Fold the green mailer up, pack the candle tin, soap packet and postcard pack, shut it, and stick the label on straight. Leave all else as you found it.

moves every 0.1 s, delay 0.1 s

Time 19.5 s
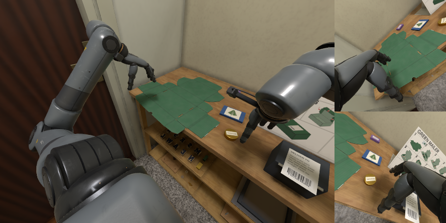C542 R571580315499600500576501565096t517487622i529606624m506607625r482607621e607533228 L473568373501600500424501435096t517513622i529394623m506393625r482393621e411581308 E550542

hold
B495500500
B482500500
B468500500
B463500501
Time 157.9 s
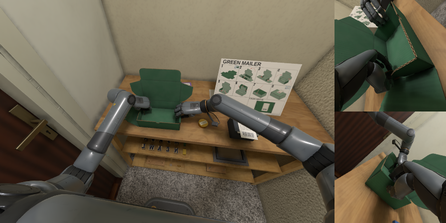C550 R520638353466591522406465502008t516540620i525565625m506564624r486564621e607582274 L466644375491592539403500477000t516464607i524450608m506455562r486457557e425616270 E508550

Lt505481490i499517485
hold
R500499500
hold
R500499500
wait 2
R500506500499501497500t503520491i498481493r500496499
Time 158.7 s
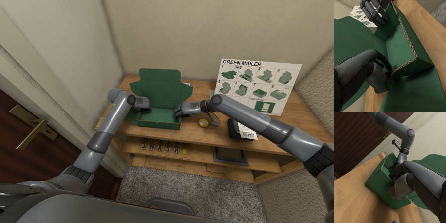C550 R520638353466591522406465502008t516540620i525565625m506564624r486564621e608582274 L466644375491592539403500477000t516464607i524450608m506455562r486457557e426616270 E508550

R499512500499502493500t503517493i499483494m500492497
R497514501499502491500t503515494i499485495m500493497r500497499e498490509
R497518500499501490500t502514495i499486495m500494497
R497524500498502489500t503513496i499487496m500495498r500497499
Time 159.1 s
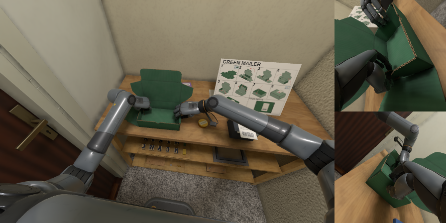C550 R520640354474594523404472505008t516540620i525564625m506564624r486563621e607579277 L466644376491592539403500477000t515464607i524450608m506454562r486457557e425616271 E508550

R498529500497502490500t503514495i499486496
R499529501497501493500t504518493i499485495m500494498r500497499
R501523500t505523490i499482494m500492498
R502517500497500499500t506526488i498481493r500496499
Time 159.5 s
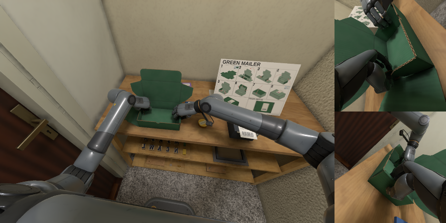C550 R520642355486596523402484507012t515536621i525564624m506564623r486563620e606576281 L466644376491592539403500477000t515464607i524450608m506454562r486457557e426616271 E508550

R502513500497499500500t506527488m500492497
R502509500498499501500i498480493
R502506500
R501506500
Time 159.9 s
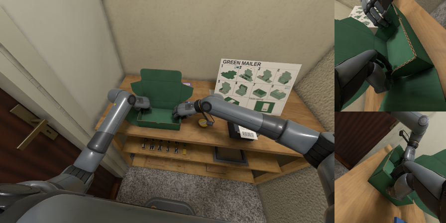C550 R520642354484596522402482506011t515536621i525564624m506564623r486562620e606576280 L466644375491592539403500477000t515464607i524450608m506454562r486457557e426616271 E508550

R502506500499500500500 L500506501
hold
hold
hold
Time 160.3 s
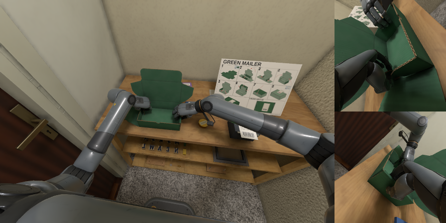C550 R520642354483596522402482507011t515537621i525564625m506564623r486563621e607576279 L466644375491592539403500477000t515464607i524450608m506454562r486457557e426616271 E508550

R502505500499499503500
R503503500500498507500
R504502500500498508500
R503501500500498508500
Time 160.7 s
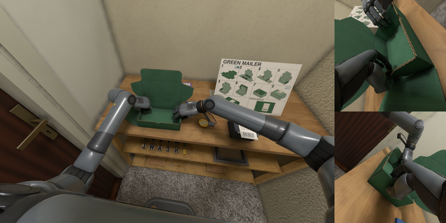C550 R520642353477595522403475505010t515537621i525564625m506564624r486563621e607578278 L466644375491592539403500477000t515464607i524450608m506454562r486457557e426616270 E508550

R502500500500499506500
hold
hold
L499506500
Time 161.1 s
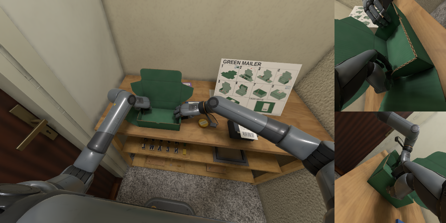C550 R520641353471593522405469503009t516539621i525564625m506564624r486563621e607581276 L466644375491592539403500477000t515464607i524450608m506454562r486457557e426616270 E508550

Rt505524489m500491497r500494498
hold
hold
R496501499499504496500t502513495i499490497m500496498r500497499
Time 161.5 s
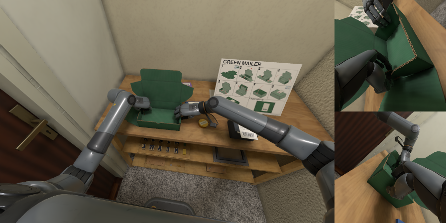C550 R520641353471593522405469503008t516538621i525563625m506563624r486563621e607581276 L466644375491592539403500477000t515464607i524450608m506454562r486457557e426616270 E508550

R492502498499507491500t500501500i500499500m500500499r500499500e502482509
R490504497499505490500t501500500i500501500m500501500r500501500e499483512
R490508496499501490500t501502499
R490512496498500490500t501502499i500502500m500502500r500502500
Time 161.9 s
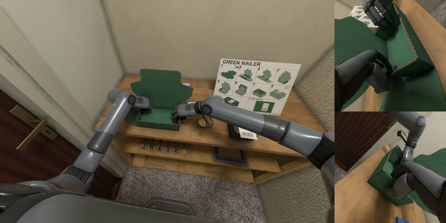C550 R519642353484596523402481510013t514534622i525563625m506564624r486563621e607575279 L466644375491592539403500477000t516464607i524450608m506454562r486457557e425615270 E508550

R490512497498500490500
R493512498499500492500t501496500i501507500m500507500r499506500
R495511500499499495500t502496500i500504500m500504501r500504500
R497509500t503495501r500503500
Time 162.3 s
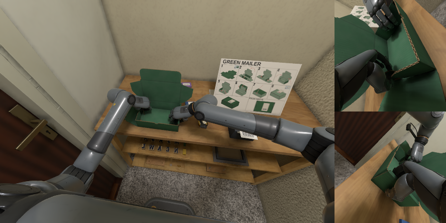C550 R517647351497598521401495510022t515529622i525568625m506568624r486568621e604574283 L466644375491592539403500477000t516464607i524450608m506454562r486457557e425616270 E508550

R500503501i500497500m500499501r500498500
R503501500500500501500t501504500i500498500r500495500
R505499500t501515497i499492498m500497499
R506498500501501503500t503526491i499485495m500494497 L501506500
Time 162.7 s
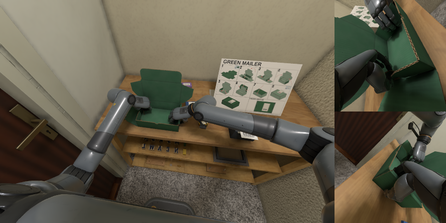C550 R517648351497598521401495510024t517528623i525569625m506568625r486565621e603575283 L466644375491592539403500477000t515464607i524450608m506454562r486457557e426616270 E508550

R505497501501501505500t504530487i498481493m500492496
R504497501501500506500r500495498
R504497501500500506500i498481494m500492498r500494498
R503497500500500507500t504522490r500494498
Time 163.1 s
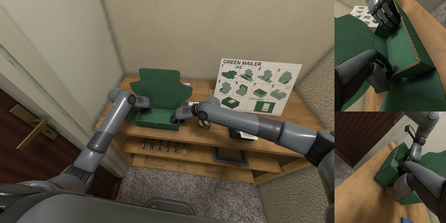C550 R519647351490597522401488510008t517539620i525563623m506564622r486563620e606575280 L466644375491592539403500477000t516464607i524450608m506455562r486457557e426616270 E508550

R502497501501500507500t503520492i499485495m500494499r500495499
Rt504521491i499484494m500493498 L501507499
Rt504522491i499483494r500494498
Rt504523490m500492498
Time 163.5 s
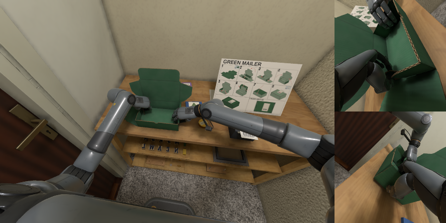C550 R519646351483596522402481510004t517541620i525560624m506561623r486562621e608576278 L466644375491592539403500476000t516464607i524450608m506455563r486457557e426616270 E508550

Rm500492497r500493498
hold
L500507499
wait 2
L500505499t503485493i499514489
L500502499t501495498i500505497
L501500500t500501500i500499500m500500501
R500499500 L501497500t500501500m500499500
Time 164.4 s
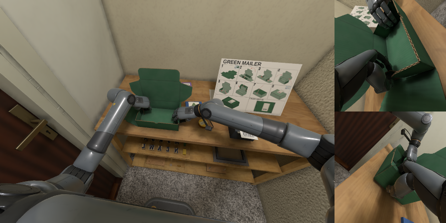C550 R519646351484596522402481510003t516541621i525560624m506561623r486562621e607576278 L466643375491592538403500477000t515464607i524450608m506455563r486457557e425615270 E508550

Rr501492497 L500491500t500502500i500498500m500500499
L501484499499501500500t500499500i500501500m500500499
L505475498497502497500t500502500i500498500
L511469497494504494500e504494514
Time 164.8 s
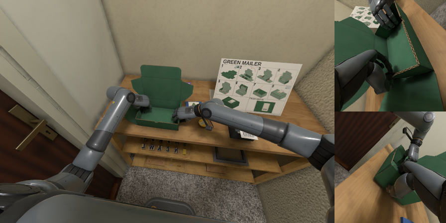C550 R519645351483596522402481510003t517541621i525560624m506561623r486561621e608576278 L466640375491592537403500477000t515466607i524448609m506454562r486457557e425615271 E508550

L520469496491506490500
L529475494489507487500t501499500i500497500m500501505r500501504
L536483495490506488500t501497500i500497500r500501505
L542490497493505491500t502496500m500501512r500502509
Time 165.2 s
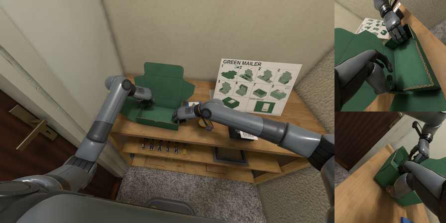C550 R519646351483596522402481510003t517540621i525560624m506560623r486560620e608576278 L475628372507596526402511484001t515468607i525446608m506455563r486457558e428612278 E508550

L548497499496502494500m500500506r500501505
L551501500499500496500t501498500i500502500m500500506r500501504
L551502500500499497500t500496500i499504500e526502505
L551503500501499497500i499504500e522499506
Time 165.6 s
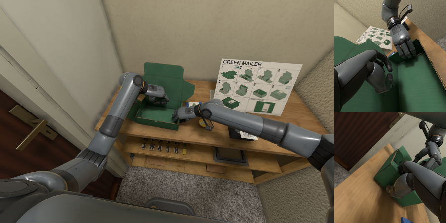C550 R519646351484596522402481510003t517540621i525560624m506560623r486560620e608576278 L495626372517597519403520487000t517464607i525444609m506456573r487459565e436611283 E508550

L545506501t500496500i499504500e513497507
L536509501501500498500t501496500e504495508
L523511500t501496498i500504497m500500499e501497504
L512509500t501494497i499507496m500500497r500500497
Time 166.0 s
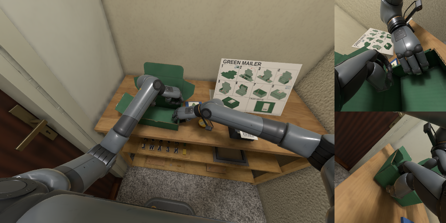C550 R519646351483596522402481510003t517540621i525560624m506560623r486560620e607576278 L515628372520596519404523487000t517460608i524448609m506456575r487460566e443610287 E508550

L504506499t501499499i500503499
Lm500500497r500500497
Lt501499499i500501499m500500497r500500497
Lm500500497
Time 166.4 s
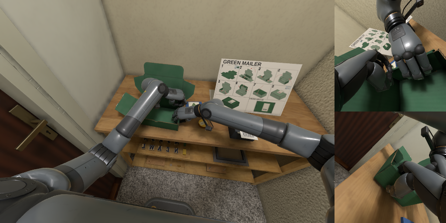C550 R519646351483596522402481510003t517540621i525560624m506560623r486560620e607576278 L518631372521596520404524487000t517460607i524450609m506456572r487460563e443610287 E508550

Lr500499498
Lt500499499
L500499499
L501498498
L501498498
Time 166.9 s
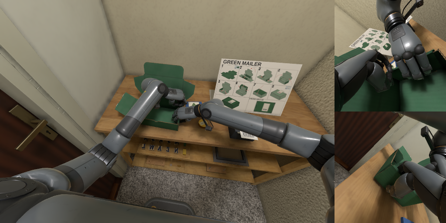C550 R519646351483596522402481510003t517540621i525560624m506560623r486560620e607576278 L518631372521596520404524487000t517460607i524449608m506456569r487459561e443610287 E508550

hold
Lr500500501
hold
Rt504522490m500492497
L503501498500502500500
L507502496500504499500
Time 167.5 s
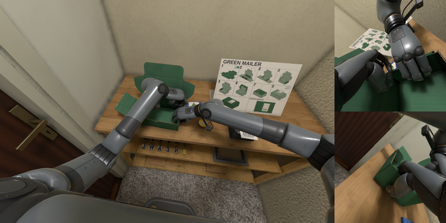C550 R519646351483596522402481510003t517540621i525560624m506560623r486560620e607576278 L518630372521596520404524487000t517460607i524449608m506456569r487459561e443610286 E508550

L508506495500505499500
Rt503521491m500493497 L506511496500505500500
L503516497
L501518498
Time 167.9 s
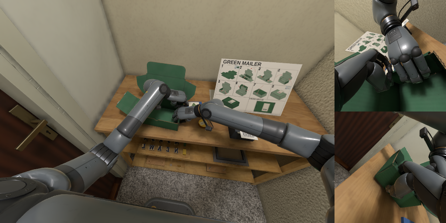C550 R519646350484596522402481510004t518540621i525560624m506559623r486558620e607576278 L521633370523596519403524493000t517460607i524450607m506456569r487459561e444610287 E508550

Rt502520491i499485494m500495497 L499521499
Rr500497499 L498523500t501498501
Rt502519492i499486494 L498523501
Rt501516493i499488495m500496497
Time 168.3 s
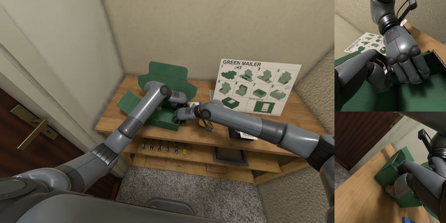C550 R520647351484596522402481510004t518539622i525560624m506559623r486558620e607577279 L522634371524595519403525494000t516461605i524449605m506456569r487459561e445610288 E508550

Rt500507497i500495498m500498499r500499499 Lt502496501i500503503
Rt500500499i500501500m500501500r500501500 Lt503489497i499510499
Rt500500499m500502501r500502500 Lt504482492i499515493m500500499r500500498
Rt500501500i500502501m500502501r500502500 L498519502500500501500t505480490i499517491m500500497r500500497
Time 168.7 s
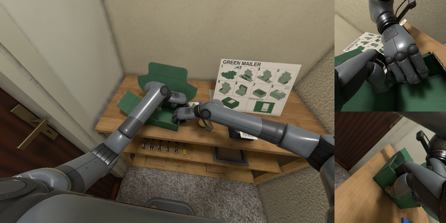C550 R519646351483596523402480510007t517536622i525560624m506559623r486557619e608577279 L522635371524595519403525494000t516461605i524450605m506456569r487459561e445610288 E508550

Ri500501500
Rr500501500 Lt507486494i499513494m500500497r500499498
Rm500499500 Lr500499498
Lt506490495i499509498m500499498
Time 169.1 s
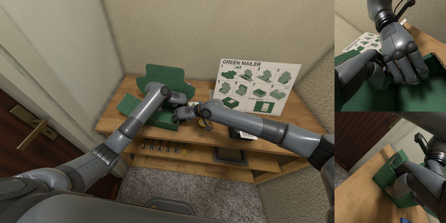C550 R519645351483596523403480510009t517537622i525563625m506562624r486560620e607576278 L522636371524595519403525495000t514452602i524457600m506456566r487458558e445610288 E508550

Rm500498499r500499500
hold
Lt504506505i500494508m500500501r500500501
Rm500498499 Lt504507506i501493509m500501505r500501504
Lt507487493i499509497m500501506r500502505
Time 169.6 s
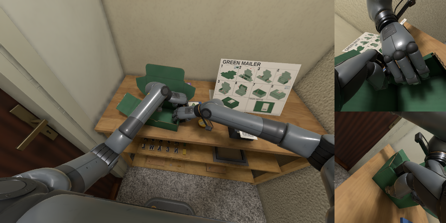C550 R519645351483596523402480510009t517537622i525563624m506561624r486560620e607576279 L523636371524595519403525495000t513452603i524456601m506455565r487458558e445610288 E508550

Rt500499500m500499499 L495512501m500500501r500500501
Rm500498499 L495505501t507489494i499508498m500500497r500499498
Rt500497499i500501499m500501499r500503500 L493493501500499501500t503508505i500494508m500500497
R500500501t500500499i500499499m500500499r500501500 L491478501500498500500t502508504m500500502r500501502
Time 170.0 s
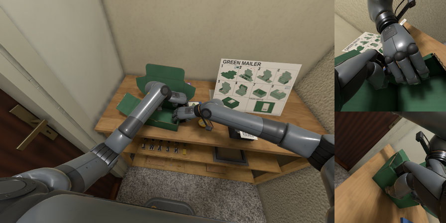C550 R519646351483596523402480510009t517536622i525563624m506561623r486560620e607576278 L522635370523596518403524494000t514450603i524456603m506456566r487458559e445610287 E508550

R500492500t500493500i500505500m500506500r499506500 L485469500499495499500i500494504m500500504r500501503
R500481499t500494502i500503501m500504502r500503501 L475471498499490499500t503503502m500500505r500501505
R500470499t500490502i501506501m500507502r499507501e507483501 L465482496498486500500t503506502i501492503m500500506r500501505
R499461500499501500500t500495501i500501500m500502501r500503501 L456489497497483499500t503508502i501490503m500500505r500501504
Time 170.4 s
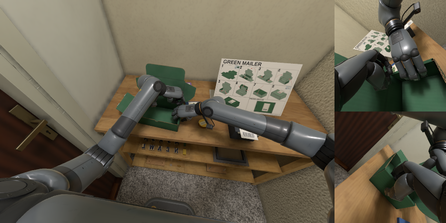C550 R519640351483596523402480510020t517530623i525567624m506566624r486565621e608575277 L513624369521596520404525483000t513455606i524454606m506456571r487459563e440611286 E508550

R494462502498505500500t500494500i500504500m500505500r500505500 L450494497496482499500t503506501i501493502e483511476
R488470504496510500500t500499500i500500501m500501500r500501500 L449496497496481500500t503505501i500495501r500500501
R482482505494517500500t500496500i500504500m500504500r500504500 L450495497496481500500t502505500i500496500
R476492507492522499500t500499500i500501500m500500501r500501500 L449493497496481500500t501505500i500495500
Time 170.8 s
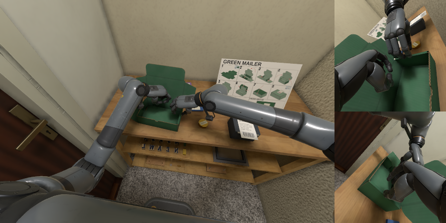C550 R516626352486597520404482522029t517525623i526570625m506570624r485570621e610567279 L492621368517597520413524457000t516462608i525444609m506456575r487460566e433615276 E508550

R474501508491525499500t500496500i500503499m500503500r500503500 L449491496496481500500t500505500i500496500
R476507509491527500500t500499500i500501500m500501500r500501500 L450489496496481499500t500504500i500496500
R481513509491528500500t500497500i500502500m500502500r500502500 L450489496496481499500t500505500i500496500e492503485
R487519508491528499500t500499500r500501500 L451488496496481500500t500504501i500496500e494502488
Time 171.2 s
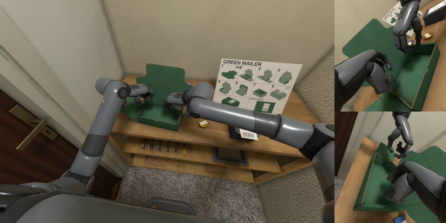C550 R507627355494599511419489558034t517522623i526572624m506572624r485572621e603573284 L470616366513597518430522433004t517468608i525439609m506456575r487460566e427617268 E508550

R492526507492525499500t500498500i500502500m500502500r500502500 L454489497497482500500t500504500i500496500
R495533505493522499500i500501500m500501500r500501500 L456489497497482500500t500504500
R497536503495516499500t500498500i500502500m500502500r500501500 L464492497497486500500t500505499i500495500
R498536502498509499500i500501500m500501500r500501500 L475494498498490501500
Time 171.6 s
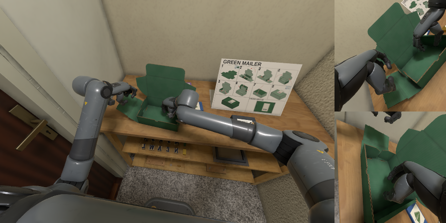C550 R503638358499600501445499583037t517520623i526574624m506574625r485574621e593584286 L450612364509598517450519415012t517474608i526434609m506456575r487460566e424617263 E508550

R500531501499504500500e492511497 L487497500499495501500
R501524500 L495498500499498500500
R501515500
R500509499
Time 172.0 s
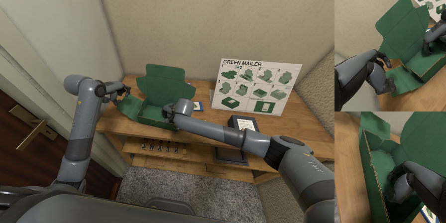C550 R503650358499600500450500586040t517519623i526575625m506575625r485575621e588590284 L445610364508598515456517412016t517476607i526431609m506456575r487460566e422617262 E508550

R502508498
R506508498t500500501
R512508497
R519508496t500497501 L501501501
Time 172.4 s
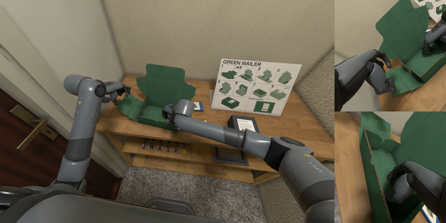C550 R504650358499600500449500586036t518522623i526575625m506575625r485575621e588590284 L445610364508598515456517412016t517476607i526431609m506456575r487460566e422617263 E508550

R521508496t498494501
R517508495t496492501
R511508497t496491501
R503508499500500499500t495489501 L501501502
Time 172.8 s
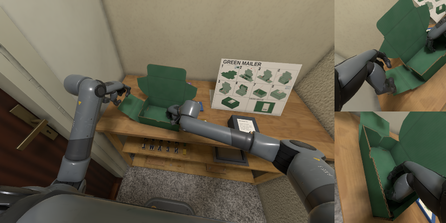C550 R510650357499600500449500586034t519524623i526575625m506575625r485575621e593589282 L445610364508598515456517412016t517476607i526431609m506456575r487460566e422617263 E508550

R500508500t496489501
R501508500t496490501
R502508500 L500500501
hold
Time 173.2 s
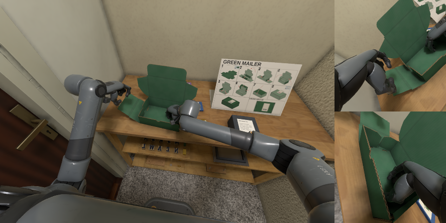C550 R510650357499600499450500586042t516517624i526575625m506575625r485575621e593589282 L445611364508598515456517412016t517476607i526431609m506456575r487460566e422617263 E508550

Rt499496501
Rt499498501
hold
Rt500499500 L501501502
Rt500500499
L500501502
Rt500501500
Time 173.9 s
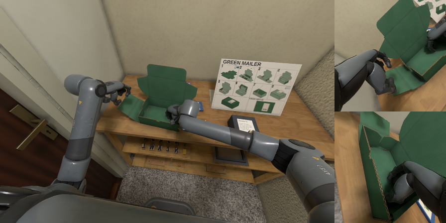C550 R509650357500600499450501586043t516515624i526575625m506575625r485575621e593589282 L445610364508598515456517412016t517476607i526431609m506456575r487460566e422617263 E508550

Rt501502500
hold
Rt501503500 Lt500503505i500495507m500500506r500500502
Lt500513513i501483514m500497522r500501516
Rt501504501 Lt500526515i502471514m500474542r500486541
Lt500531509i502474507m500443541r497456551
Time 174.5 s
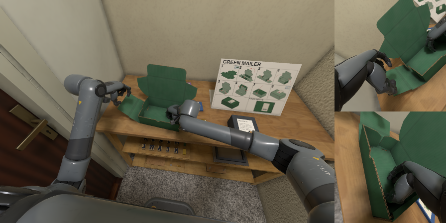C550 R510650357500600499450501586042t516516623i526575625m506575625r485575621e593589282 L445610364508598516456517412031t517485617i527418621m506455591r487462578e422617263 E508550

Rt501505500 Lm500443524r495441535
Rt501505500 Li501493498m500470505r496450511
Lt501504499m500486499r498474499
Rt501505500 Lr499488498
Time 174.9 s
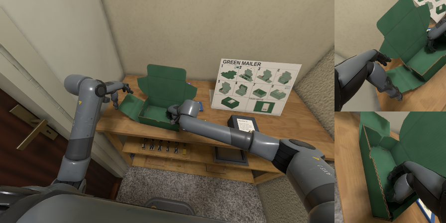C550 R510650357500600499450501586042t516517624i526575625m506575625r485575621e593589282 L445610364508598516456517412096t517511622i529397625m506399625r483401622e422617263 E508550

hold
Rt501506500 L499502502m500499500r500498500
R501509500 L495504502500499500500
R501510500 L489508503500497500500t500499500i500498499r500501500
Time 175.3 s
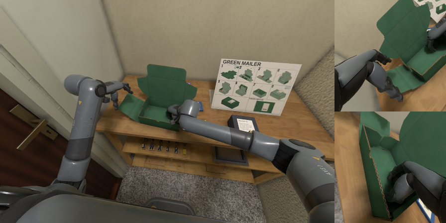C550 R510650357500600499449501586041t516517624i526575625m506575625r485575621e593589282 L444611364508598516456518412096t517513622i529398625m506393625r482393621e422617263 E508550

R501511500t502507499 L480513504500494500500i500497499m500501500
R501512500 L473517505500492500500t500497501i500498499m500503500r500502500
Rt502507499 L469519506500492501500
L468520506500492501500i500499500m500502500r500502500
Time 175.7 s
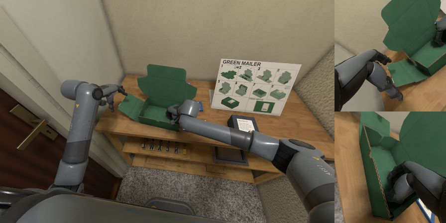C550 R510650357500600499449501586041t516517624i526575625m506575625r485575621e593589283 L435616366506598517465518408096t517511622i529399625m506395625r482395621e421617260 E508550

Rt502508499 L471523506500492500500i500497499m500501500
L476526505501492500500
L486530504501494500500e510506488
L496531504502496499500t499499500m500501500r500501500
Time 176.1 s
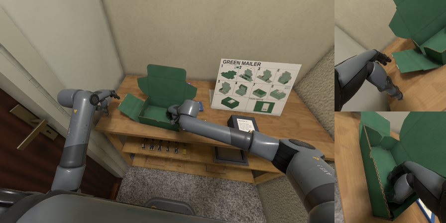C550 R510650357500600499449501586041t516517623i526575625m506575625r485575621e593589283 L423626367504598518475519405096t517510623i529397625m506396624r482397621e421618256 E508550

Rt503509500 L506525502502499500500
L514513501501504500500t500498500i500501500r500502500
L520497500500510500500i500502500m500502500
L520485501500515500500t500498500i500503500m500503500r500503500
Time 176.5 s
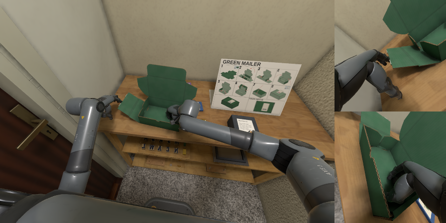C550 R510650357500600499449501586041t516518623i526575625m506575625r485575621e593589283 L427633367505598520474521406094t517508623i529398624m506397624r482398621e425620252 E508550

Rt503509500 L521482502500520500500t500495501i500503501m500501500r500502500
L520481504500522500500t500497500i500504500m500503500r500503500
R501512501 L520482504501523499500t500495501i500503500m500501500
Rt503510499 L521485504501523498500t500491501i500505500m500503500r500503500
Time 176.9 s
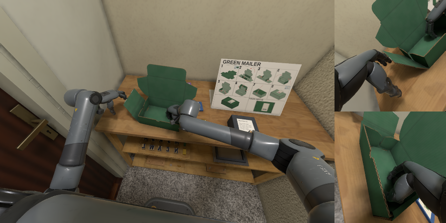C550 R510650357500600499449501586041t517518624i526575625m506575625r485575621e593589283 L436625367511598519448522418086t517504624i528403625m506400624r483401621e419617257 E508550

L523490505501522498500t500483501i499508501m500506500
L526493505501522498500t500482500i499510501m500507500r500504500
L526497504501522497500t501480499i499512501m500508500
Rt503510499 L525501504502521496500t500509499i500498499m500502500r500503500e505496518
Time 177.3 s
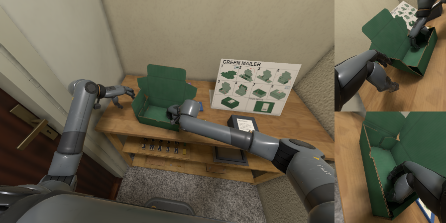C550 R510650357500600499449501586040t517518624i526575625m506575625r485575621e593589283 L447620368519597516424525440060t517486624i527412626m506407624r483405621e416613265 E508550

L522505504502519494500m500501500r500503500
L520508504502517493500t499512499i500495498m500503500r500505500
L518510503503517492500m500503500
L518513502503517492500t500498500i500501500m500503500
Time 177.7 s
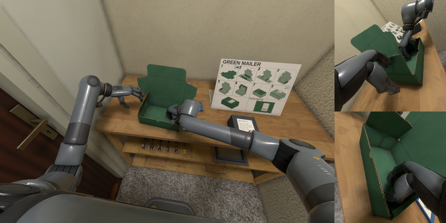C550 R510650357500600499449501586040t517518624i526575625m506575625r485575621e593589283 L457622369532594513413534465067t517495624i527413624m506410624r484410621e418612273 E508550

L517516501502517493500t500497500i500502500m500501500r500504500
L515518500501516494500t500491500i500506500m500502500r501506500
Rt503511498 L513518500501515497500t501481499i499511500m500505500
L511516500502514501500t501478498i499513500m500508500r500505500
